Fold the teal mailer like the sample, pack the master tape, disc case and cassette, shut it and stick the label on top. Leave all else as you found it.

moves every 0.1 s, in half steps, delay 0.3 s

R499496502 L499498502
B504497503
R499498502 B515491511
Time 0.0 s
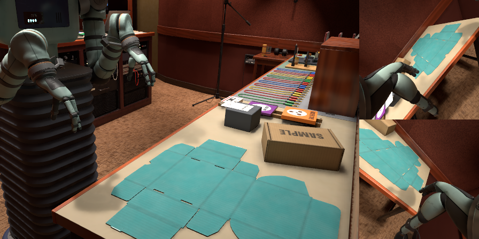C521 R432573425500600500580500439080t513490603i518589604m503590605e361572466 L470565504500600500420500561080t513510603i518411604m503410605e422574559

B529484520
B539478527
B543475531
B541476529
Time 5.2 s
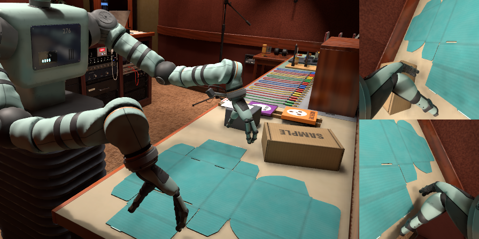C521 R493600371479598493596519482080t513490603i518589604m503590605e412567402 L556599477498597523438480576080t513510603i518411604m503410605e492564535

R499496502
hold
hold
R498492503 L496494502
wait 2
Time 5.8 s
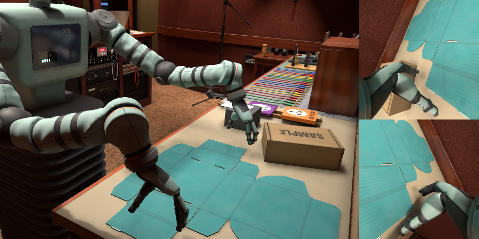C521 R493600371479598493596519482080t513490603i518589604m503590605e412567402 L556599476499597523438481576080t513510603i518411604m503410605e491564535

R496500502 L497500500
R496518499 L497518498
R495536496 L497536498
R495542496500502500500 L498542499
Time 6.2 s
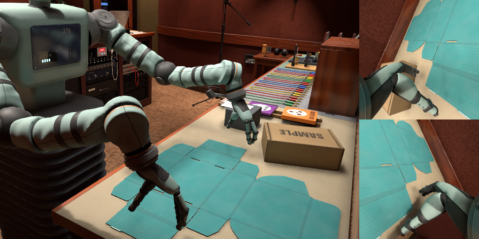C521 R493599371480598493596519482080t513490603i518589604m503590605e412567402 L556599477499597523438481576080t513510603i518411604m503410605e491564535

R496540499 L500538497
R496532502 L498528499
R496520502 L497518500
R496514502 L496514502
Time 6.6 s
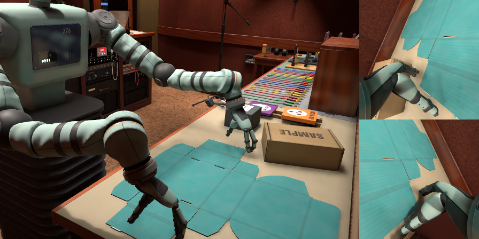C521 R493608370479598493596519481080t513490603i518589604m503590605e411569402 L556608476498597523438481576080t513510603i518411604m503410605e490566534

hold
L499512502503500502500
Lm502500501
Rm502500502
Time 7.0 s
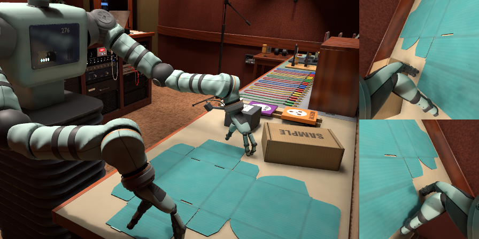C521 R492610371481598492597517481080t513490603i518589604m502590604e411570403 L556609475500598522438483577080t513510603i518411604m502410604e490566534

Rm502500502 L499510502
R497502500502500507500 L498504503m503500502
R493496502 L496496505
R491496505m502499501 L491496505
R487498507 L487498507
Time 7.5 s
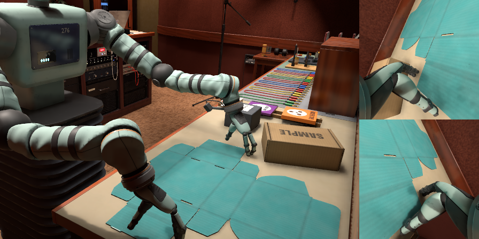C521 R493610371482598492597516481080t513490603i518589604m503590605e411570403 L556610475501598522438483577080t513510603i518411604m502410604e489566534

R485498509 L484498508
R485498509m502497501 L485500509
R487498507 L488500509m501503501
R487500507m501497501 L485500509
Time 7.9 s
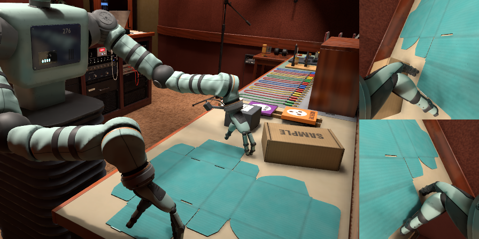C521 R491609371480598492596518480080t513490603i518589604m504592605e409571403 L555609476500597523438482576080t513510603i518411604m504408606e489568536

R481500511 L479500514m501504500
R472500516m500497500 L471500518m500505500
R463500522m500496500 L464500523
R455500526m499496500 L456498527
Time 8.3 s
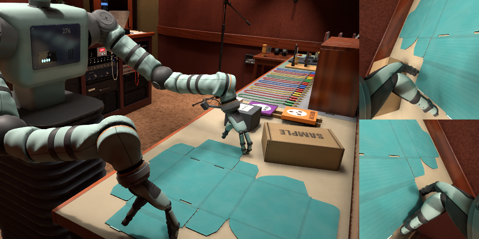C521 R489609373480598493596518481080t513490603i518589604m505591606e407573403 L552609477500597523438482576080t513510603i518411604m504408606e488570538

R451498528 L450498532
R448498531 L446498534
R444498533m499500500 L444498533m499499500
R443498534m500502500 L443500534
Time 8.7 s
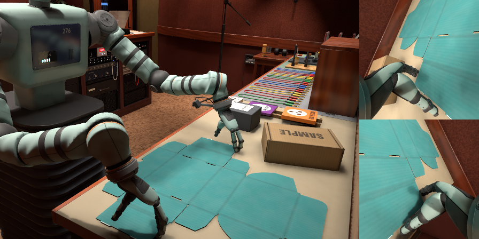C521 R481609378480598492596518481080t513490603i518590604m504588605e398580405 L544609482500597523438482576080t513510603i518410604m504412606e483577547

R444498533i500499501 L444500533i500501501m499498500
R448498531500498503500m500502500 L447498532m500499500
R452500529 L451498531
R456500524 L456500527
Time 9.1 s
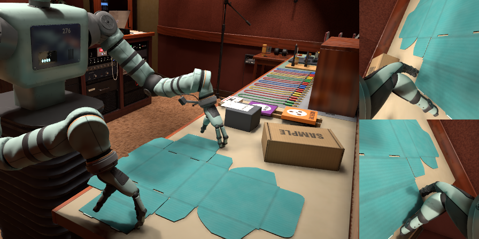C521 R469609385480598492596519481080t513490603i518590604m503588606e388587408 L532609490500597523438482576080t513510603i518410604m503411605e476583556

R463500522 L462500523502498501500
R471500518 L470498520i501499500
R479500511 L480498513
R487500507 L487500507i501498499
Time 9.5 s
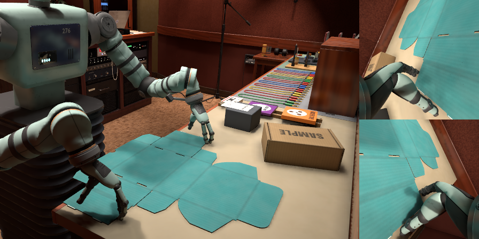C521 R459609390479598492596519481080t513490603i518588605m503590605e380591410 L522609496500597523438482576080t513510603i518412605m503410605e471587562

Ri501502500
R496500502m501498500
Li499500500m501502500
Lm501503500
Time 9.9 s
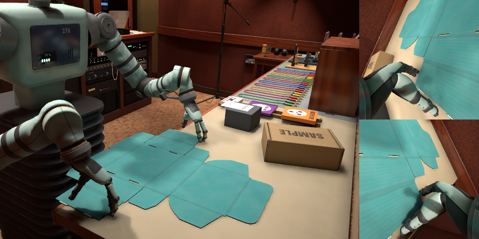C521 R456609393479597492596519481080t513490603i517588605m503591605e377592411 L518609498499597523437482576080t513510603i518411604m503409605e469588564

R500496500t500502501i500494501m500496500 L499496502t500498501i499507502m501505501
R500478500500500500500t500508501i500491501m500491500 L497482500t500492501i500513501m500510500
R501458508t500512501i500491501m500487500 L498466499499502502500t500488501i500515501m500513500
R510460543502498497500i500493500m500494500 L502458491492514501500t500489501i500511500m500512500
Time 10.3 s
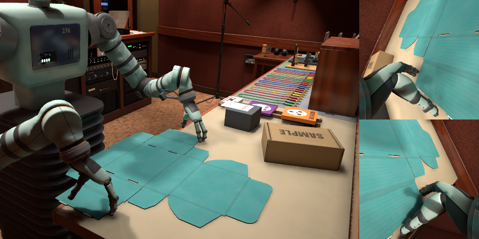C521 R455609393479597492596519481080t513490603i518589604m504590605e377592411 L518609498499597523437481576080t513510603i518411604m503410605e469588564

R519470580503496492500m500495500 L504458485486526502500t500491500i500505500m500511500
R525482605503496490500t500502501i499494501 L507472478480536503500t500495499i500504500m500505500e508494496
R526490616504496488500t500493498i500499500 L508488471475544503500t500497498m500504500
R527492619507496488500t500499499 L507494468472546501500t500501500i500503500
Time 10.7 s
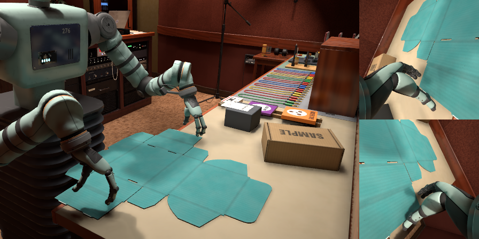C521 R457603399481598493597518483064t513502606i518578605m504579605e381592413 L518603496500598520443484581060t513498606i518427605m504424605e472585564

R528492618507496488500t500499499e521508532 L507496468472546501500t500489500i500510499m500506499
R526492616506496489500t500502499e523500513 L509496469472546504500t500497500i500501500m500501500
R526496614506496489500t500504500i500496500m500498500e526494502 L510496467472546504500t500490499i500505500m500503500
R525504608506496489500t500515501i499489501m500494500e526488492 L508496466472548501500t500502499i500495500m500498500
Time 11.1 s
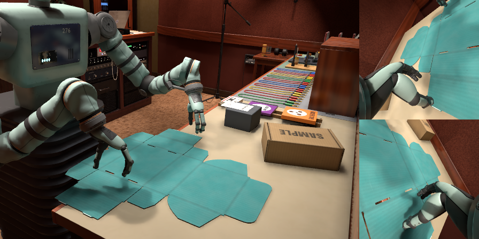C521 R464601425490599496599509486064t513500605i518576605m504577605e385595423 L520600489502600500473500596052t513495605i518431605m504430605e473585563

R520518591506496489500t500502500i500499500m500499500e518494499 L508498466472548501500m500498500
R510534553t500497499i500505500m500502500 L510498467473546502500t500504500
R502546517t500494499e482508504 L508498466474546500500
R497540500i500503500e480506500 L508502466474546500500
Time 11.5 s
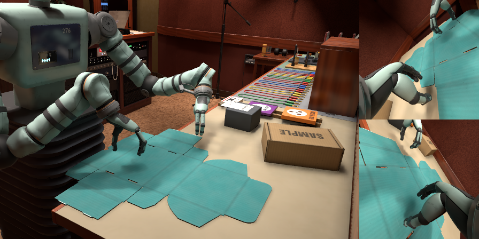C521 R470601449498600498599502489051t513508605i518570606m504573605e390594424 L523600481496598480509521597043t513488604i518433605m504431605e477583556

R496526499500498497500e485502493 L506508469476542502500
R496514499496498492500 L503518480484526501500
R494502501492500484500 L500526490494510501500
R493502502489500481500 L497526498
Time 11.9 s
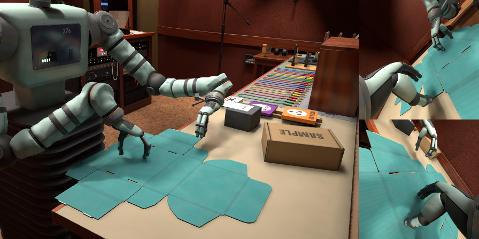C521 R471610454500600500599500490061t513503604i518576605m504576605e387595424 L525601473484592464540540582048t513491604i518430605m504430605e484576544

R493502502489500481500 L497520498501500498500
R496502499493500487500m500500501 L493512489
R498502499m500500501 L487502480
L484496475
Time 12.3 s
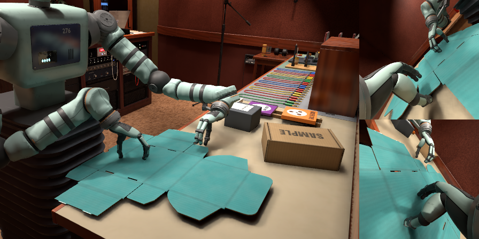C521 R470611454511599493599488490061t513503604i518576605m504576605e382596422 L525606471480590461547544576048t513491604i518430605m504430605e484575540

R500504497500500503500 L482494474
R501506496505500509500m500501500 L486488479497500498500
R502508497511500519500t500499500 L490480487492500497500
R502512497511500519500 L490472487492500497500
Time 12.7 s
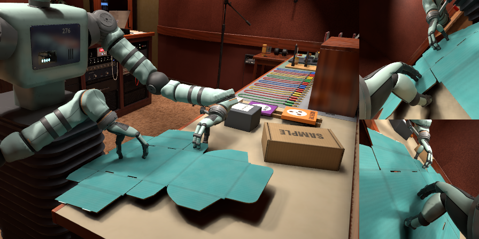C521 R470610454515599491598484491061t512502604i518576605m504576605e382596422 L523607467480590461547544577048t513491604i518430605m504430605e483575538

R502514497509500515500t501500501 L488466483494500501500t501496500
R500514497 L483466477t501495500
Rm501502501 L480470470
Rt501501500 L478476463504500498500
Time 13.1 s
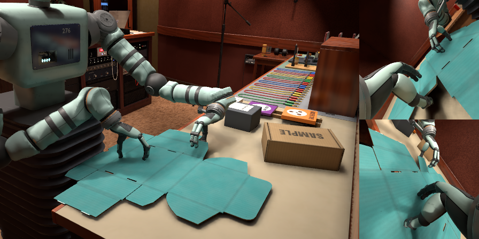C521 R471611454503600498599497490062t512501604i518576605m503576605e386596425 L521603463482589457548546575051t512494604i518430605m504430605e482577537

Ri500501500m501503501 L475478458506500495500t501497501
Rt501502500i500498500m501500501 L471488452509500495500
Rt501507500i500495500m500499500 L471500450511498493500
Rm500498500 L469512451512498491500
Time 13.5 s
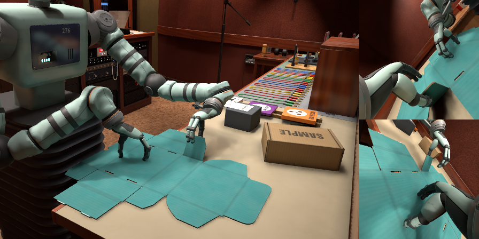C521 R471611454501600499599499490061t512502605i518576605m503575605e386596425 L516597456482589459548545575048t513491604i518430605m504430605e481576534

Rt501506500i500497500m500499500 L471524455515498491500
Rt501505501i500498501 L475536460515500491500e497492475
Rt501504501m500500501 L482542468513500493500e501490483
Rt501503501i500499500 L491528483509498495500e502494491
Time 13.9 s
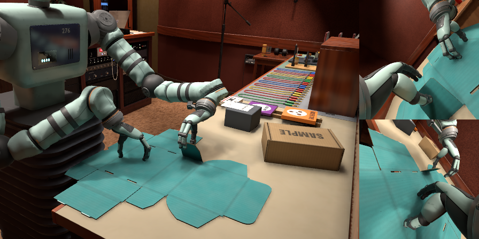C521 R471611454501600500599499490061t512501604i518575605m503575604e386596425 L510599446488593466550535579048t513491605i518430605m504430605e479576528

L497504498t499499499
L506472512
L514450524
L522446537t500501500
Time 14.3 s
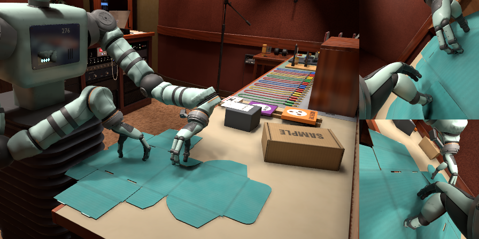C521 R471611454501600500600499490061t512502605i518576606m503575605e387596425 L507606441493597475551525582047t513490605i518430605m504430605e480575526

Rt500502500 L524456544t500502500
Rm500501501 L516474528
Ri499500500 L505490509
hold
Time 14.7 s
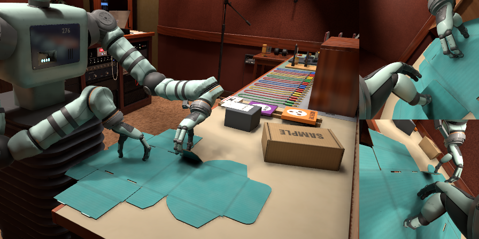C521 R471611454501600500600499490061t512502605i518575605m503575605e387596425 L510598446493596475551525582046t513489604i518430605m504430605e483573530

Rt501501500
hold
Ri501500500
L501498498
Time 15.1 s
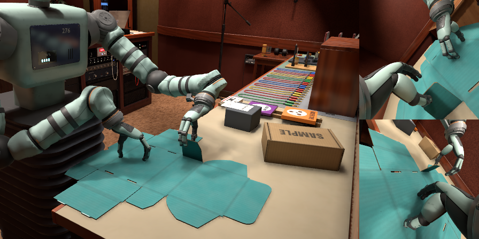C521 R471611454501600500599499490061t512501604i517576605m503575605e386596425 L512595449493596475551526582048t513491604i518430605m504430605e484573533

hold
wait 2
R500494497499494502500t500500501i500501501m500502501 L488492521496500502500t500506500i500495500m500495500
R501476496497484500500t500497501i500505501m500505501 L475486546494502505500t500507500i500493500m500494500
R506474492495466496500t500493500i500508500m500508500 L459478569491502505500
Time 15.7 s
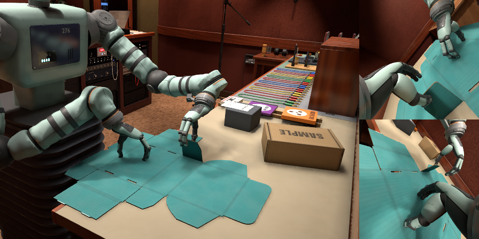C521 R471611454501600499599499490061t512501604i518576605m503575605e386596425 L512595449493596475551526582048t513491604i518430605m504430605e485572532

R510486490492448497500t500493500i500507500m500508500 L446474590487502507500
R513494487491440495500 L437482601485504509500
R515496487492438494500 L433498603487504510500e445540597
R515498487491438495500 L430516597487504510500e430542590
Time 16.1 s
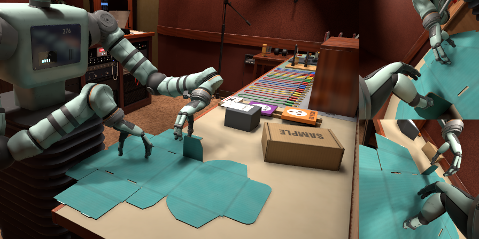C521 R472608452502600498600499504070t512498605i518581606m503580606e388594420 L508593458490595470550530581059t512497604i518424605m503425605e482577543

R514498485491438495500 L428530593488502509500e420538587
R514498485492440497500 L428538593490502510500e410530584
R513498487492444497500 L430540590490502510500e407522575
R509506489494456495500 L443550570491502508500
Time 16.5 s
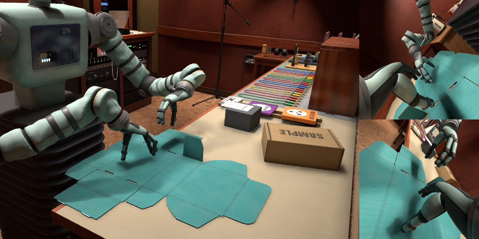C521 R476608449508599492584498554079t512494604i518585606m503585606e393583404 L492593482484590459549543576061t512498604i518423605m503424605e466589570

R505514494497470498500 L460560542494502505500
R504520495498484499500 L473556509
R500522497 L476544482
R497514500 L476522466
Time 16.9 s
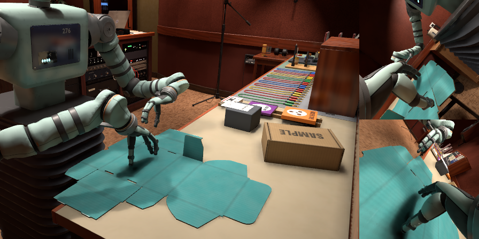C521 R479609447514599491559499581079t512494604i518585606m503585606e396578400 L478603498479586453547551572061t512498604i518423605m503424605e447593582

L477500462
Rt501500500m501500500 L484478472506500495500e505504484
L491460485511500493500e518496496
Rt503501501 L493452487e524494498
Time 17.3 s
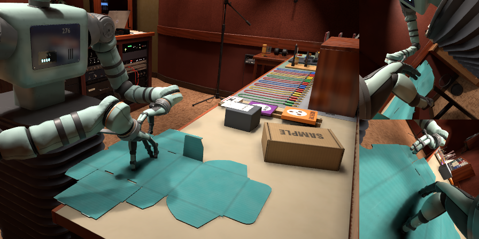C521 R479611446515598491555499584079t511493604i517585605m502585605e396579401 L473611494478585453547551571062t512498604i518423605m503424605e443596577

Rm501500500 L491452485t499497500
L486456479
Rt504501500i501501499 L482462471t500497501
Rt504502501m501500500 L477472464501500498500
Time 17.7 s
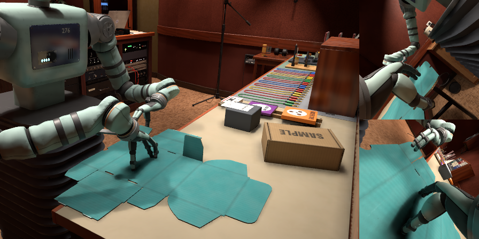C521 R479611446516598492555498584079t511493604i517585606m503585605e396579401 L471603491481588457549546574063t513499604i518423605m503424605e447595576

L473482459505500496500t500498501
Rt504502501 L471492452509500495500e509508459
Rt505502501 L469502451511498493500e503510454
L469516451513498493500t500498500e497510455
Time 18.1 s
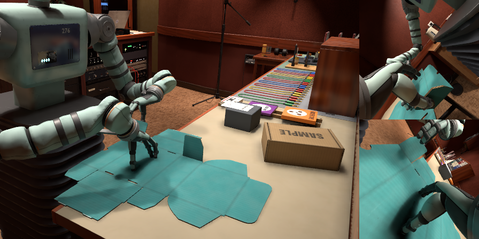C521 R479611446516598492555498584080t511492604i517585605m503585605e396579401 L467597484482589458549545575062t513498605i518423605m503424605e451595572

R497508500t505502501m501500500 L471530455515498491500
Ri501500501 L477544462515498491500
Rt505503501 L480548470512500491500
L488530483508500493500
